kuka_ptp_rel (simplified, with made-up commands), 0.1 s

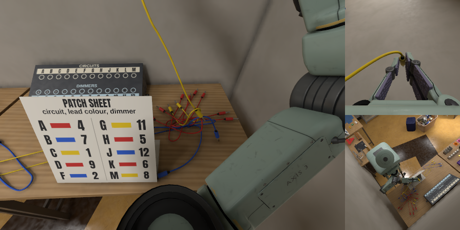R joints 63 115 -32 94 -72 39 -50, 662 101 1512, 65 73 20, 15 -39 91, 15. Torso joints 584. Base. Head -2 47. Camera 236 -3 1313, 68 -2 -73, -4 -100 0

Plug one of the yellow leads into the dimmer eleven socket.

GRIP(0.5)
